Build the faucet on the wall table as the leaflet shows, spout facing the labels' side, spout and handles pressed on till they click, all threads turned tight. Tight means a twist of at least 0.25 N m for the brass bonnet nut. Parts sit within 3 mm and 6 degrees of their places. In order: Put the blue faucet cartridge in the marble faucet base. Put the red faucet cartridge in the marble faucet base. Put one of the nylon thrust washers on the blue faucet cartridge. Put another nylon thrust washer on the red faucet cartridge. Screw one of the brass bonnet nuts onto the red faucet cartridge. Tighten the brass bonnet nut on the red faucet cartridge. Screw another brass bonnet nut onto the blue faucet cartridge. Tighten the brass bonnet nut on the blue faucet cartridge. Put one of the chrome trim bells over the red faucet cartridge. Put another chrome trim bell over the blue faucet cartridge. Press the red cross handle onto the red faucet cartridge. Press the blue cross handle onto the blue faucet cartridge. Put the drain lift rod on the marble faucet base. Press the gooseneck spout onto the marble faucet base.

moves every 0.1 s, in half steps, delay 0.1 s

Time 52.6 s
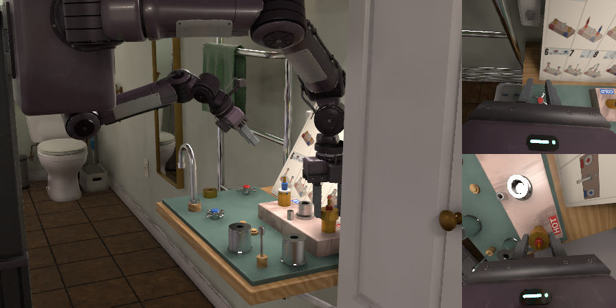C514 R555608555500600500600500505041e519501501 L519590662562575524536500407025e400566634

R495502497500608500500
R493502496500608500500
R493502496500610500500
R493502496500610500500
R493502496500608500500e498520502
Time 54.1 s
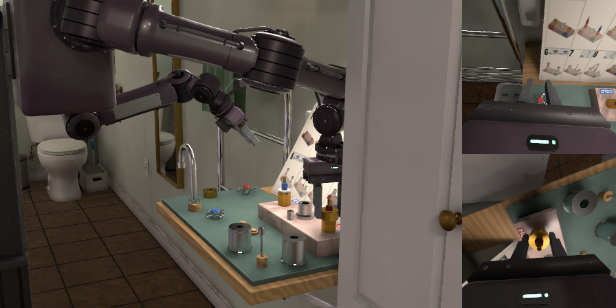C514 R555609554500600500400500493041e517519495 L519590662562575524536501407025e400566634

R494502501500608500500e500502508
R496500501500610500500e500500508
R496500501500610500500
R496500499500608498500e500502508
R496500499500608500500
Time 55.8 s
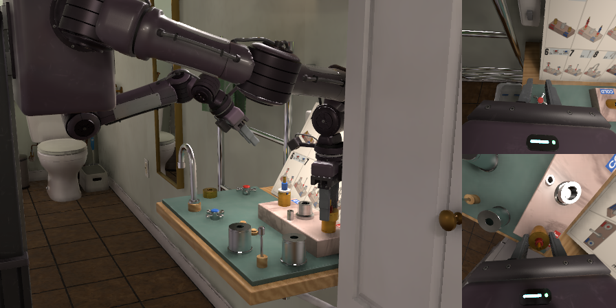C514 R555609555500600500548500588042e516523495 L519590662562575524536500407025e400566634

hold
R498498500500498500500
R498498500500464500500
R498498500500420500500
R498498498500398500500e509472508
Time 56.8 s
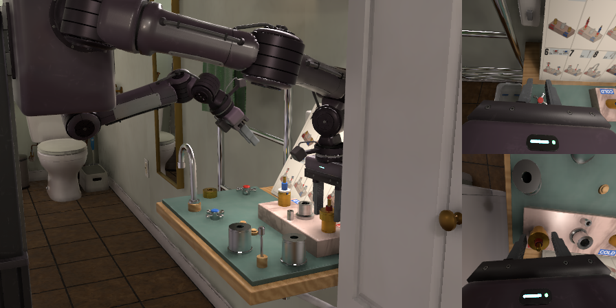C514 R554609555500600500434500575051e517517495 L519590662562575524536501407025e401566634

R498498498500394500500
R496498497500394500500
R498498498500394500500
R498498500500394500500
R498498500500396500500e503474517
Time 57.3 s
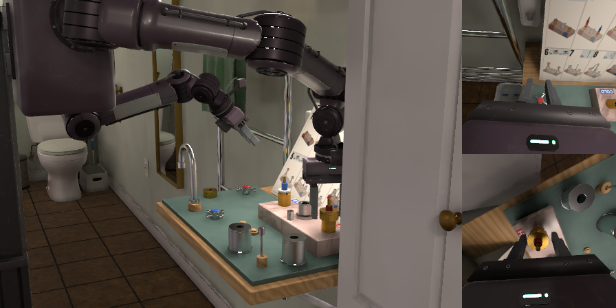C514 R555609555500600500402500483051e519512496 L519590662562575524536501407025e401566634

R496498497500396500500
R498498498500394500500
R496500499500394500500
R498498500500394500500
R498498498500394500500
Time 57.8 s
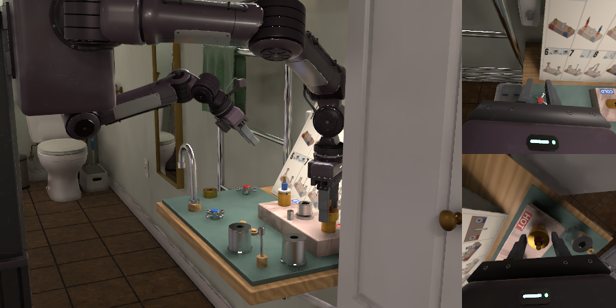C514 R554609555500600500463500407051e519505499 L519590662562575524536500407025e400566634

R498498498500394500500
R496498497500394500500
R498498498500394500500
R498498500500394500500e500500510
R496498499500396500500
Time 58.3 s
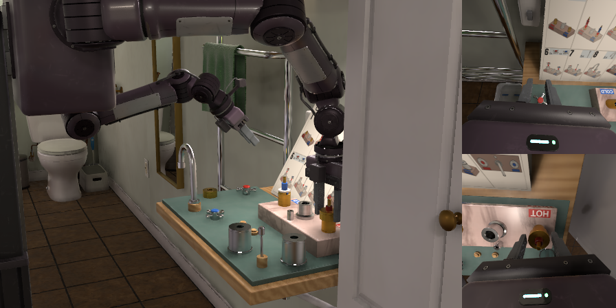C514 R555609555500600499561499421051e519499502 L519590662562575524536501407025e400566634

R498498498500396500500e500498508
R498498500502394500500e502506502
R498498498500394500500e502508502
R499498496500394500500e501506504
R498498498500394500500e500502508
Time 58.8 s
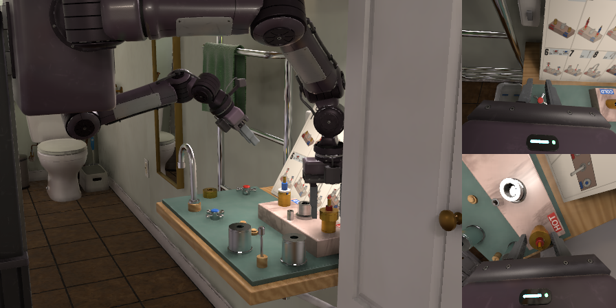C514 R554609555500600500600500510051e519499501 L519590662562575524536501407025e400566634

R498500500500394500500 Le506502499
R496500499500394500500
R496498497498394500500
R500496500500398500479e495462536
R496500497500430502500e492468537 Le505498503
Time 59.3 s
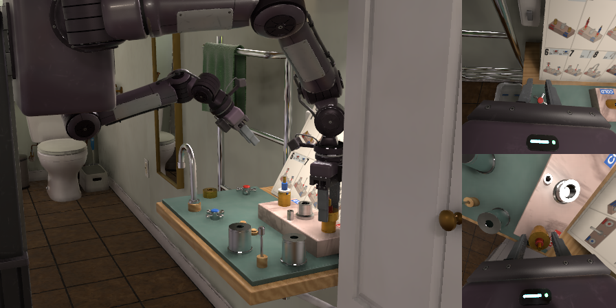C514 R554609555500600500535500594051e519493506 L519590662562575524536500407025e400566634

R498496498500472500500
hold
R498498498500500500500
hold
hold
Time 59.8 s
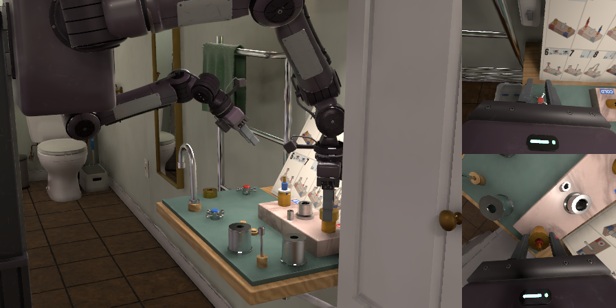C514 R554609555500600500522500597041e518490508 L519590662562575524536500407025e401566634

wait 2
R498500498500536500500
R498500498500574500500
R498500498500594500500e506538483
R498500498500604500500
R497500495500608500500
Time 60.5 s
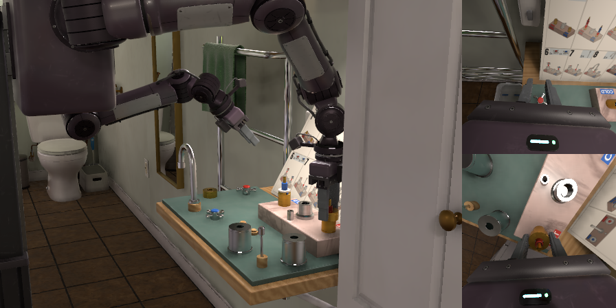C514 R554609555500600500564500577041e519495504 L519590662562575524536500407025e401566634

R497500495500608500500
R497500495500608500500
R495500495500608500500
R495500495500608500500
R493500494500606500500
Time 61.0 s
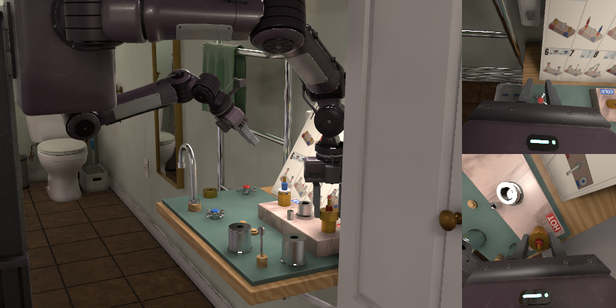C514 R555609555500600500599500484041e519503500 L519590662562575524536500407025e400566634

R493500494500608500500e498524498
R493500494500608500500e498522500
R493500496500608500500e498522502
R491500496500606500500
R491500496500606500500
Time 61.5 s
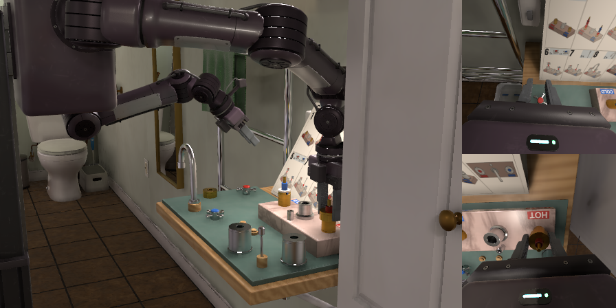C514 R555609555500600500536500407041e519509497 L519590662562575524536501407025e400566634

R490500498500608502500
R490500498500608502500
R490500500502606502500
R492500500502606500500
R492500500502606500500
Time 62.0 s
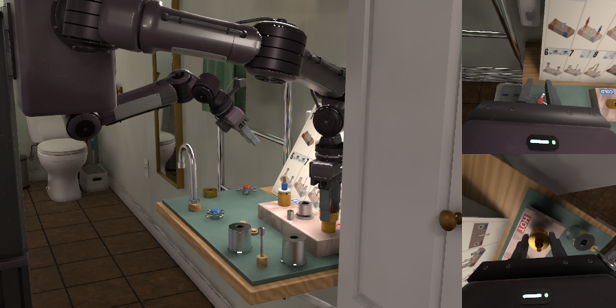C514 R555609554501600499438500422041e518515495 L519590662562575524536501407025e400567634

R492500500502608500500
R492500500502608500500e496516507
R493500503502606500500e498508510
R493500503502606500500e500498508
R495500503502608498500
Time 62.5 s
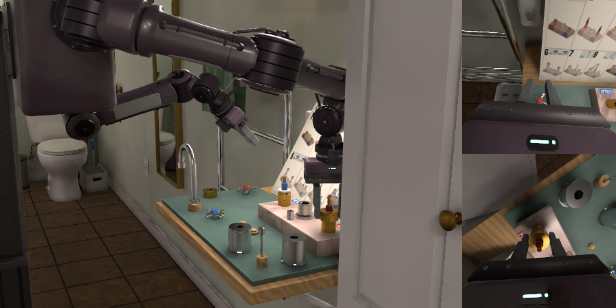C514 R555609554500600499403500523041e517519495 L519590662562575524536501407025e400566634

R496500501500608498500e500500508
R496500501500608500500
R496500501500606500500e500498508
R498500500500606500500
R498500500500608500500
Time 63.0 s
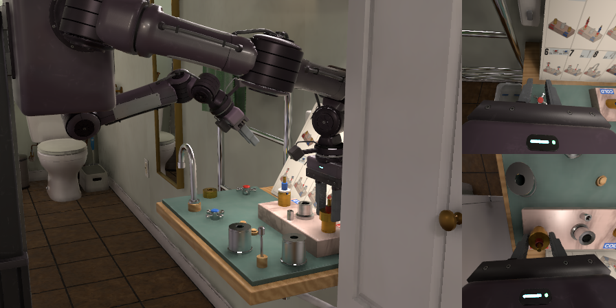C514 R554609554500600500461500592041e517519495 L519590662562575524536501407025e400566634

R498500500500608498500e496514507
R498500498500600498500
R498500498500562500500
hold
hold
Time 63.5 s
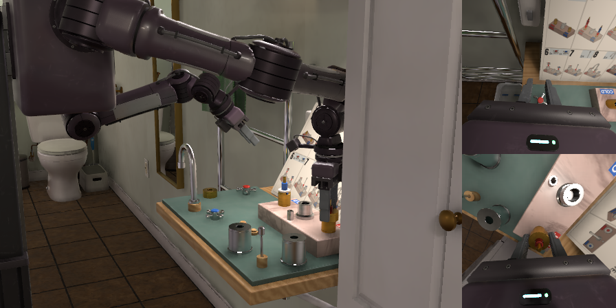C514 R554609555500600500547500588041e516523495 L519590662562575524536500407025e401566634

R496500497500500500500
hold
hold
R496500497500500500510
hold
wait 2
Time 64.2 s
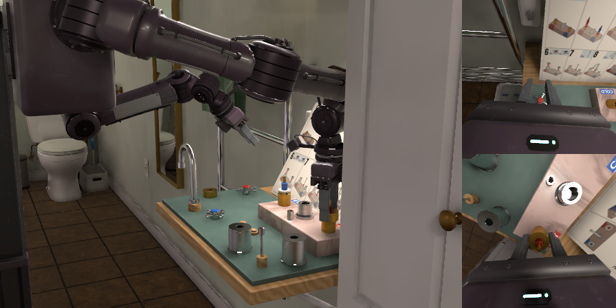C514 R554610555500600500548501588051e516523495 L519590662562575524536501407025e401566634

R498498498500492500500
R500498498500456500500
R500498500500416500500
R498496500500398500500
R496498499500396500500
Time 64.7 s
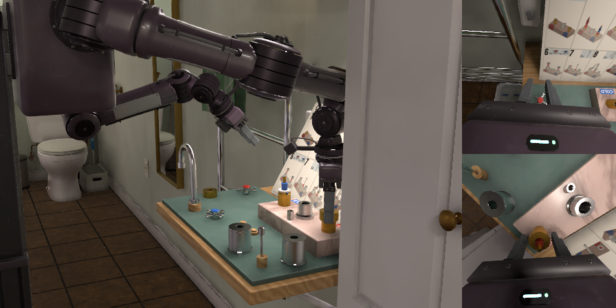C514 R555610554500600499506501600051e516521495 L519590662562575524536501407025e401566634

R496498499502396500500
R496498497500396500500
R498498498500396500500
R498498500500396500500e505478513
R498498500500396500500
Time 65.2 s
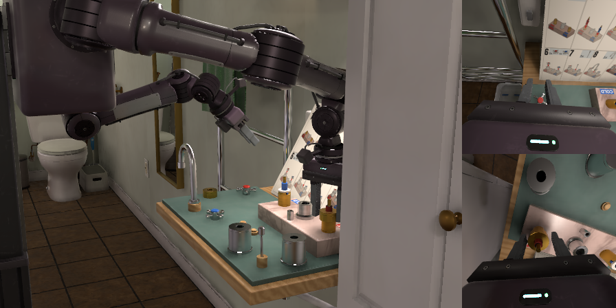C514 R554610554500600500419500558051e517518495 L519590662562575524536501407025e401566634

R498498500500396500500
R498498498500396500500
R498498498500396500500
R498498500500396500500e503476515
R496498497500396500500
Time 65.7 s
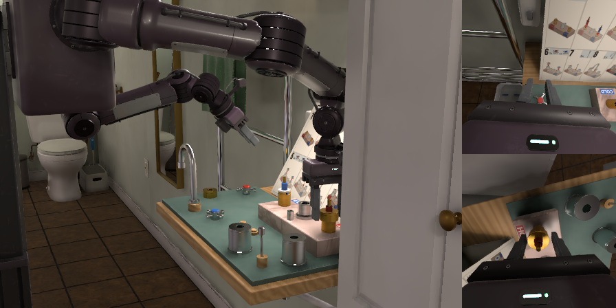C514 R554610555500600500407500462051e518512497 L519590662562575524536501407025e400566634

R498498498500396500500
R498498500500396500500
R498498500500396500500
R496498497500396500500
R496498497500396500500e500474518
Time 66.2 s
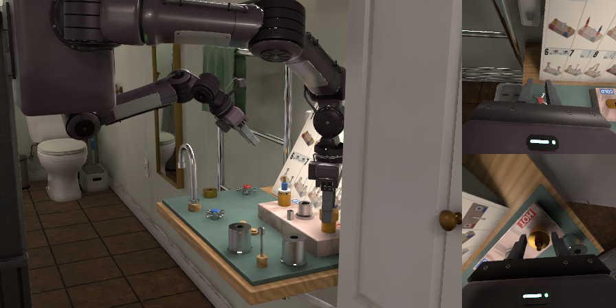C514 R555610555500600499482499402051e519506499 L519590662562575524536501407025e400566634

R498498498500398500500
R498498500500398500500
R498498498500396500500e502490513
R498498498502396500500e499500504
R498500498502396500500e502508500
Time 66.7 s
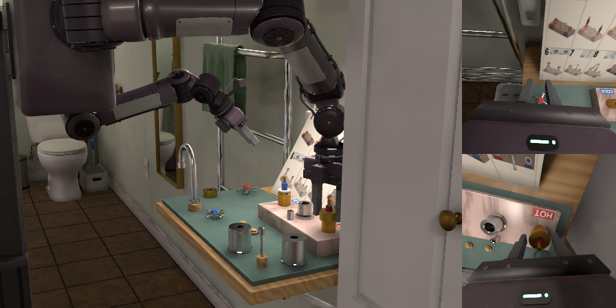C514 R554609555500600499573499432051e519499502 L519590662562575524536500407025e400566634

R498498498500396500500e501506506
R496498497500396500500e501504506
R498498500500396500500e500504508
R496500499500396500500e502500511
R496498499500396500500e502500509
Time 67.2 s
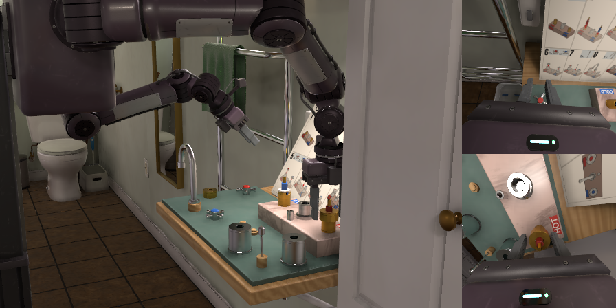C514 R554610555500600500597500526051e519499501 L519590662562575524536501407025e401566634

R498498498500396500500
R498500498500396500500
R498498500500402500479
R498496498500440500500
R498498498500478500500
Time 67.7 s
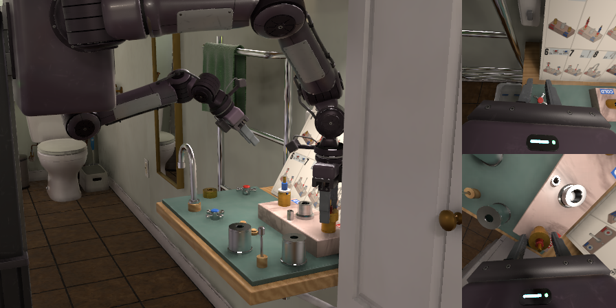C514 R554610555500600500536500593051e519495504 L519590662562575524536501407025e400566634

hold
hold
hold
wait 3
R496498497500510500500
R496498497500526500500
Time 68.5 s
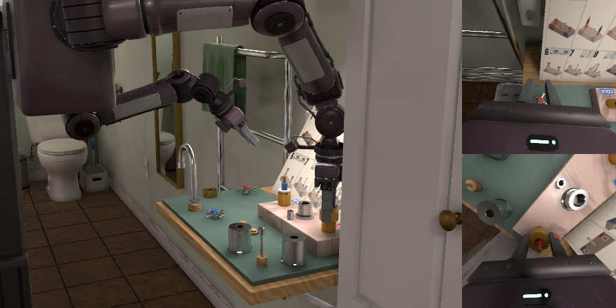C514 R555609555500600500532500595041e519495505 L519590662562575524536500407025e400566634

R496498497500560500500
R496498497500592500500
R496498497500606500500
R496498497500608500500
R496498497500608500500
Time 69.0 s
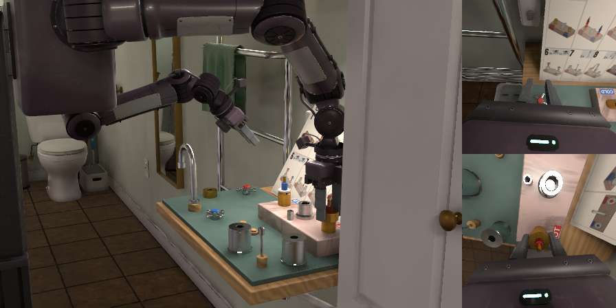C514 R555609555500600500583500556041e519499502 L519590662562575524536500407025e400566634

R495498497500608500500
R495498495500608500500
R495498497500608498500
R495498497500608498500
R493498496500608498500
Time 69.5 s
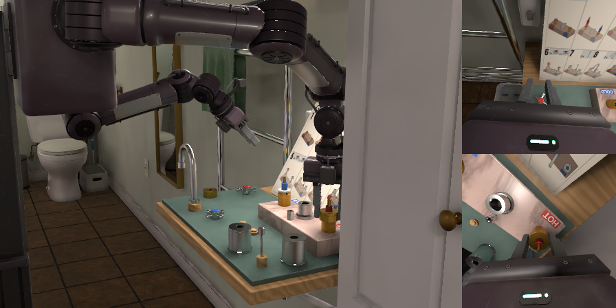C514 R555610555500600500590500457041e519507498 L519590662562575524536500407025e400566634

R493498496500606498500
R493498496500606500500
R493498496500608500500
R492498498500608500500
R492498498500608500500
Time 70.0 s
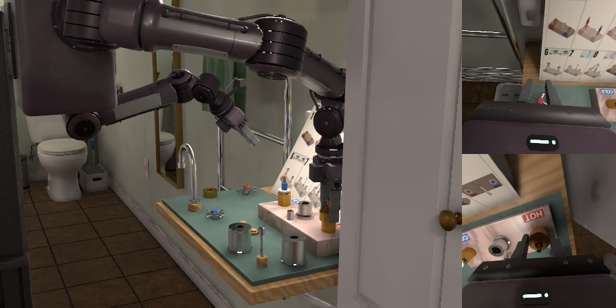C514 R555610555500600500509500400041e518514496 L519590662562575524536501407025e400566634

R492498498500606500500
R492498498500606500500e496516507
R492498500500608500500e496516509
R492498500500608500500e496514509
R494498501502606500500e499502506
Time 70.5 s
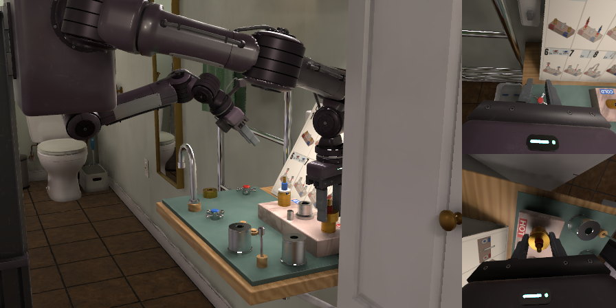C514 R555610554500600499419500442041e517519495 L519590662562575524536501407025e400566634

R494498501502606500500
R494498501502608500500e500502508
R494498501500608498500
R496498501500606498500e500500508
R496498501500608498500e500498508
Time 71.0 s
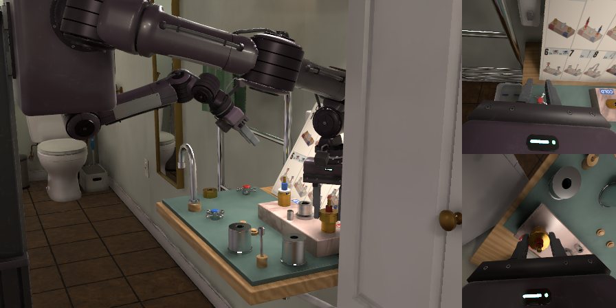C514 R555610554500600499408500540041e517520495 L519590662562575524536501407025e400566634

R496498501500608498500e500500508
R496498499500608498500
R496498499500604498500e501500506
R496498499500588498500
R498498500500574498500
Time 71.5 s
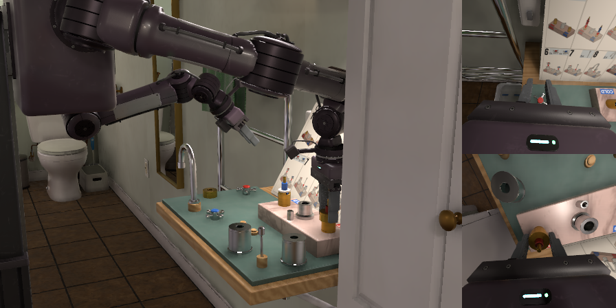C514 R555610555500600500487500599041e517520495 L519590662562575524536501407025e400566634

R498498500500570500500
R498498498500566500500
R498498498500540500500
R498500498500514500500
hold
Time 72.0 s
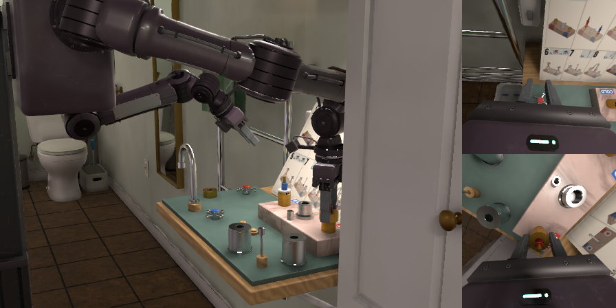C514 R555610555500600500541500591041e516522495 L519590662562575524536500407025e400566634

hold
R496500497500504500512
hold
hold
hold
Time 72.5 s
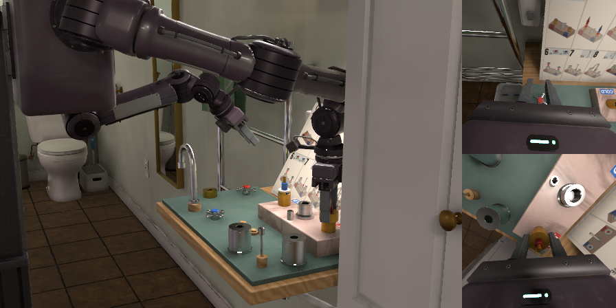C514 R555610555500600500543500591041e516523495 L519590662562575524536500407025e400566634

hold
hold
hold
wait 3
R498496500
hold
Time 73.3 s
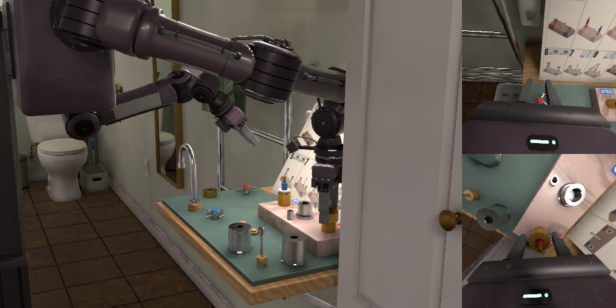C514 R554610555500600500544500590053e516523495 L519590662562575524536501407025e400566634

R496498499
hold
hold
hold
Le500484529
Le496466558
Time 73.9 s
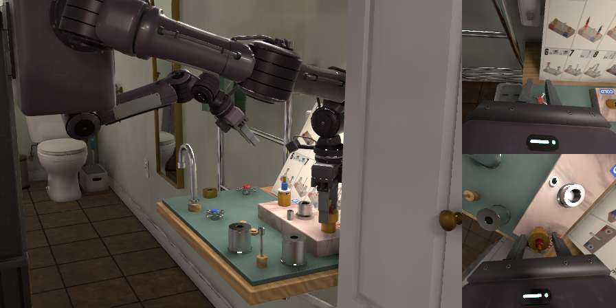C514 R554610555500600500544500590053e516523495 L519590662562575524536500407025e400565637

Re503492507 L498498500e497458567
Le499454563
Le500450559
Le503448556
Le506446550
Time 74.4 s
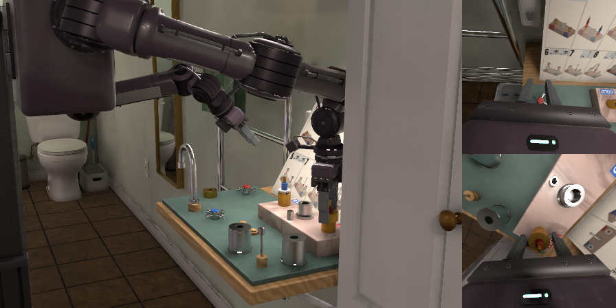C514 R554610555500600500543500590053e516522495 L519590662562575524536501407025e398555651

Le509446545
Le510448539
L498498498e513450535
Le514452531
Le515454526
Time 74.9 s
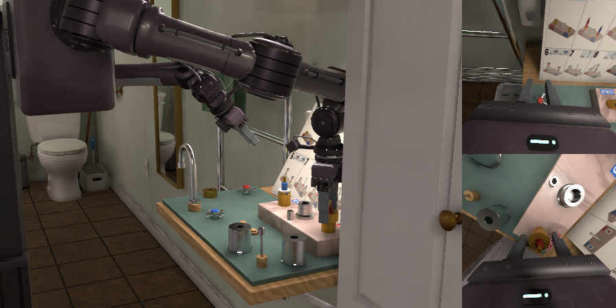C514 R554610555500600500544500590053e516521495 L519590662562575524536501407025e399539663

Le516454524
Le518456520
Le519460516
Le514470511
hold
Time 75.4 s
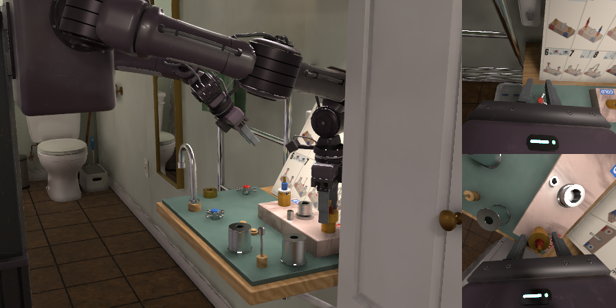C514 R554610555500600500544500590053e516522495 L519590662562575524536501407025e402526670

hold
R496490497500482500500 L485510495491492504503
R496478497500460500500 L471522490482484511511
R498466498500438500500 L458536483472474517500
R498456500500420500500e511456504 L447546479467464524519
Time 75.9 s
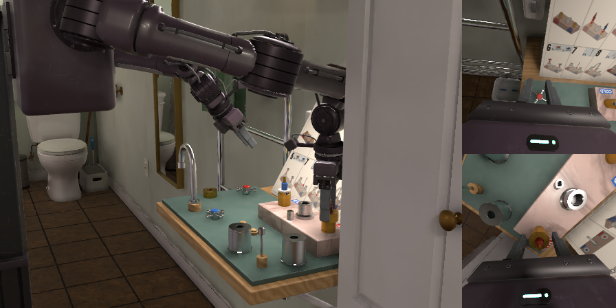C514 R554608555500600500530500595053e517520494 L516592661558579522542495409026e403525670

R498446500500410500500e515422505 L437552477464458527500
R498432498500406500500e513396507 L433556476463452529509
R499410496500406500500e505382507 L429558477467448532500
R497392495500406500500e496388507 L431554476470448535506
R497390495498406498500e489404502 L435550477477452534500e541512488
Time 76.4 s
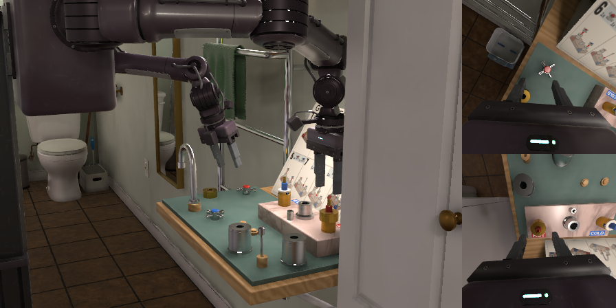C514 R554590555500600500447500585053e519497493 L499607656528595511577484439054e408531667

R498402491499408496500e484418497 L445544479481458531503e542496494
R499426485500410490500e484436478 L460530486489466524500e535490497
R500448482504410482500e484456460 L472518488493478515500e527492497
R500462478502412478500e483468452 L485508493496490507500e516494499
R499468477499414473500e481476451
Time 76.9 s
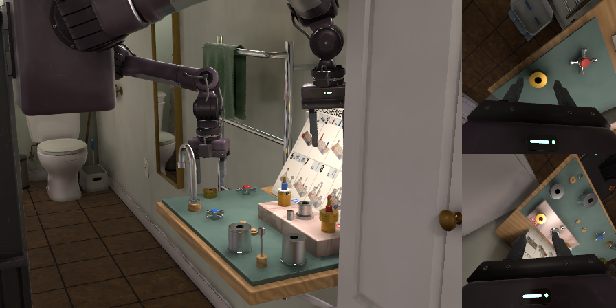C514 R554567553508600504401508512053e515476486 L486618651501600500596499472063e415530666

R499470477496414471500e479478451
R499470477492414470500
R498468479488416469500e482500447
R498470479486418467500e483512445
R500470478483418464500e481518443
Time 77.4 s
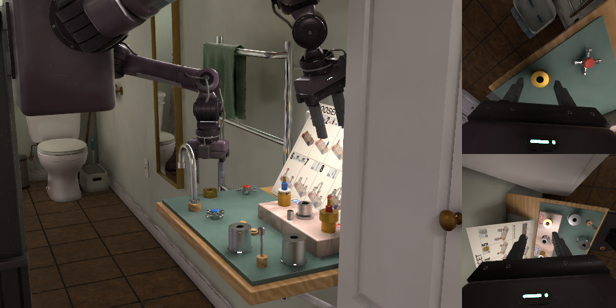C514 R554559547528595514430530436053e509471470 L486618651500600500596500473063e416530666

R501468476479420463500e480520447
R499468475475422462500e479524451
R498468479472424459500
R498470479472430459500
R498472481473438462500
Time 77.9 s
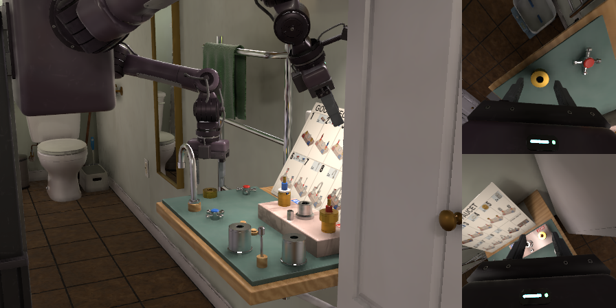C514 R555550541547585524506524403053e502476454 L486619651500600500596500473063e416530666

R497478487477454471500
R498486491484470480500
R499494496492486490500
hold
R498498500500500500500
